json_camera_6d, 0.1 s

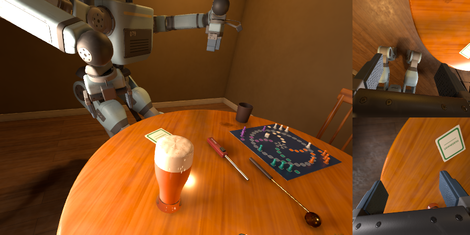R -191 -34 536, -3 73 69, 89 -29 34, 94. L 181 -340 873, -9 88 46, -39 40 -83, 94. Camera 409, 9 -88 -46
{"right": {"position": [-0.191, -0.034, 0.536], "rotation": [-0.449, -0.624, 0.639, 0.893, -0.291, 0.344], "gripper": 0.094}, "left": {"position": [0.181, -0.340, 0.873], "rotation": [0.918, 0.252, -0.305, -0.386, 0.397, -0.833], "gripper": 0.094}}

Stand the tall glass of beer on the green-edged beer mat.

{"right": {"position": [-0.182, 0.011, 0.501], "rotation": [-0.144, -0.716, 0.683, 0.988, -0.137, 0.065], "gripper": 0.094}, "left": {"position": [0.181, -0.340, 0.873], "rotation": [0.918, 0.252, -0.305, -0.386, 0.397, -0.833], "gripper": 0.094}}
